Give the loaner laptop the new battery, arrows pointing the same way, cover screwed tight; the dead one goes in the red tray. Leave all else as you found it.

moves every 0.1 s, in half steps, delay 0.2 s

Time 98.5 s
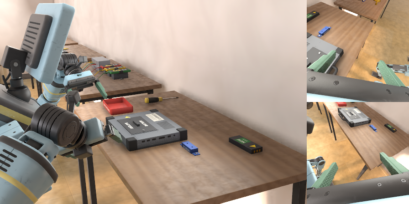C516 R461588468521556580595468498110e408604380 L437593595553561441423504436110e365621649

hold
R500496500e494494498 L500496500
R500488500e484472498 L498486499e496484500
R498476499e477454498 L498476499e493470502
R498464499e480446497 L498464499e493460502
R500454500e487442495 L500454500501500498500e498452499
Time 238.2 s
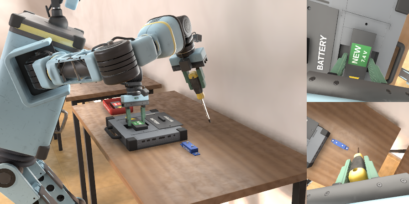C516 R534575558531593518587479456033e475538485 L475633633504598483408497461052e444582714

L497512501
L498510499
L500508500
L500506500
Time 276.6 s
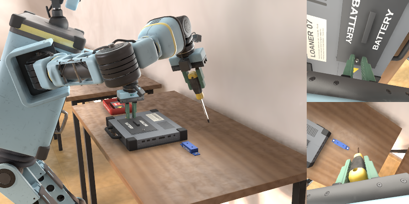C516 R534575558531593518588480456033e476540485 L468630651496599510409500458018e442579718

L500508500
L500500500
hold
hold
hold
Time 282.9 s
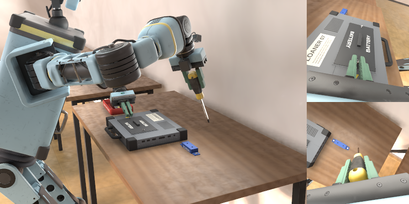C516 R534575558531593518588480456033e476540485 L467628653533555423408500461008e388580740

L500506500
L500506500
L500506500
L500500500
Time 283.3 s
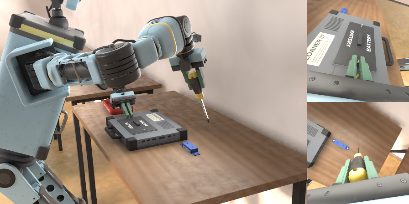C516 R534575558531593518588480456033e476540485 L467629653533554423408500461008e388581740

hold
hold
hold
hold
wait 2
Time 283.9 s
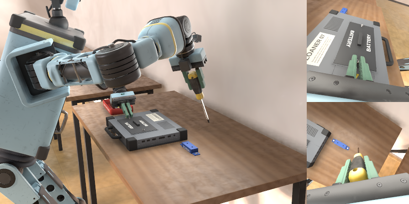C516 R534575558531593518588480456033e476540485 L467629653533555423408500461008e388581740

L500498500
hold
L502498501
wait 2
L500502500
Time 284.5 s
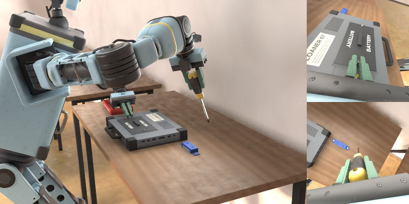C516 R534575558531593518588480456033e476540485 L467629653533555423408500461008e389581740

L500506500
L500506500
L500506500
L500506500
L500500500
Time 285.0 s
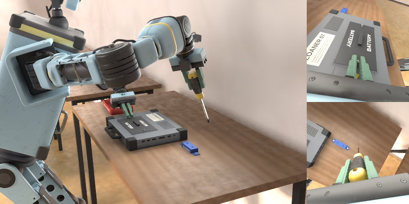C516 R534575558531593518588480456033e476540485 L467630653533555423408500461008e389581740

hold
hold
hold
hold
hold
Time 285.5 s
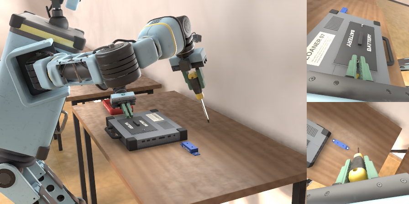C516 R534575558530593518588480456033e476540485 L467630653533555423408500461008e389581740

R487502517498492499500 L500500500500500500514
R473504537496484500500 L502498501500500500522
R455506562495478502500 L504484506
R443508579492472504500 L507470515497500501500
R437508590491468501500 L514462542496504505500
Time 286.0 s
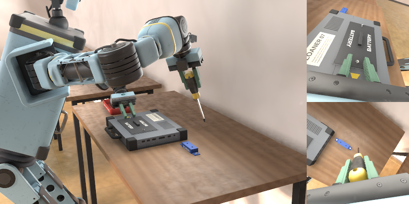C516 R530576564529594518591479464033e477540487 L467630653533555423408500461030e389581740

R433510594491468501500e535486560 L517460568496510505500
R433512594490466503500e535482571 L503460584501526503500
R431512594490462503500e533482577 L486466589510540497500
R431512594489460502500 L482474583515540495500
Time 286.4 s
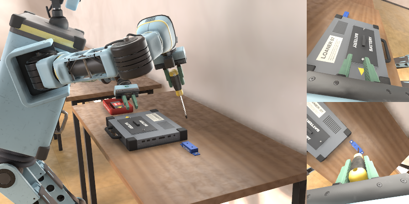C516 R516578583523596518597479487033e484538498 L470621664527554420406497466030e388576742

R433516593489458502500 L484486571518532496500
R433518593488454504500 L491494552515520499500
R432516592488450504500 L496496533511510500500
R432514592488448504500 L498498516506504500500
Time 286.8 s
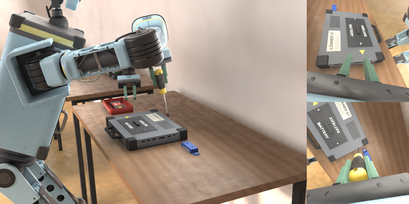C516 R500582607515598514595482524033e492535522 L466616682506563422400501493030e388571743

R432512590488446504500
R432510592490446505500
R433506593489450507500e488498613
R432504590491452507500e480498612
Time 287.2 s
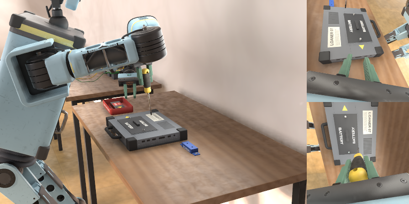C516 R487584624508599510581488557033e494535540 L466615684505565424400501495030e388571743

R436504587493456506500
R443506577496464505500 L500500500
R453508563496472505500
R469512542497482503500
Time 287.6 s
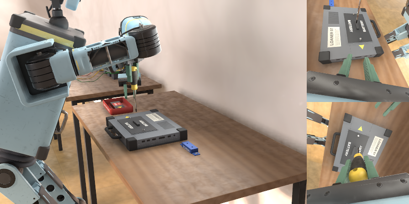C516 R471586646500600503554497584033e489536569 L466615684505565424400501495030e388571743

R483514523499490502500
R492510510
hold
hold
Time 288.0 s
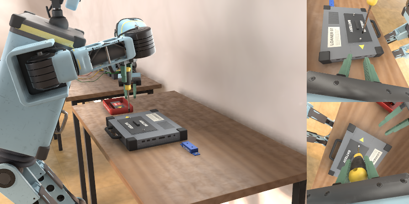C516 R467588652498600501546500589033e486538576 L466615684505565424400501495030e388571743

R502502501498454499500
R503506503498410499500
R503506503498392499500
R502504501500388500500
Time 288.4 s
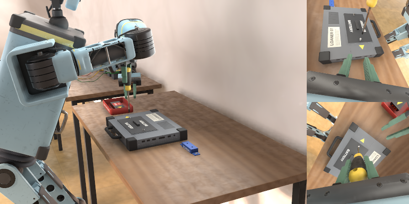C516 R467589652498600500524501597033e485538577 L466615684505565424400501495030e388571743

R501504498503386499500
R501504498503388499500
R503504499500388500500
R503504499500394500500
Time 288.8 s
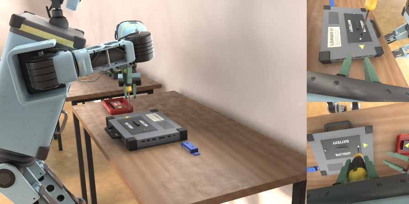C516 R467590652499600497445502583033e485542579 L466615684505565424400501495030e388571743

R500502500500434500500
R500500500501476498500
hold
R500500500500500500500
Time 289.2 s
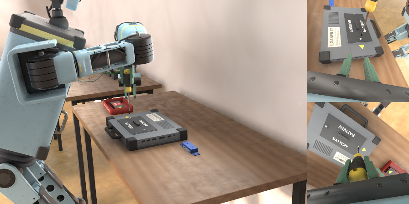C516 R467591652500600496407502537033e485543580 L466615684505565424400501495030e388571743

R500502500499508502500
R498514499499548502500
R498526499499590502500e503506497
R497526501499612502500e504504495
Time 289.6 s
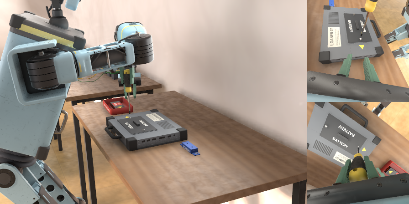C516 R467592652500600496413502550033e485544580 L466615684505565424400501495030e388571743

R497516501499616502500e503498491
R497508501500614500500e503496493
R499506502500614500500
R501506503499614502500
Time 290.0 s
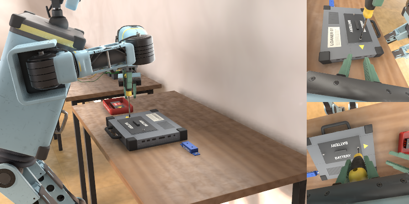C516 R467596652498600499480501598033e485543578 L466615684505565424400502495030e388570743

R501506503499612502500
R499506502499612502500
R499506502500612500500
R501506503499612502500
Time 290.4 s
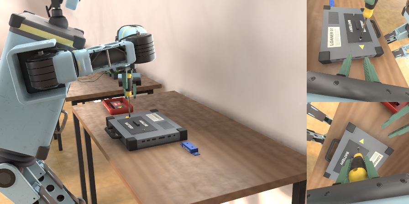C516 R467596653498600502551500586033e486543577 L466615684505565424400501495030e388571743

R502506501499612502500
R502506501499612502500
R502506501499612502500
R502506501499614502500e496478500
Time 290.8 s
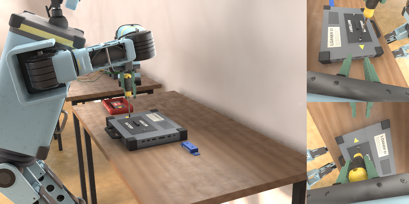C516 R467596653501600504598499519033e486540576 L466615684505565424400501495030e388571743

R500506500498614499500
R500506500498612499500
R501506498498614499500
R501506498499618502500
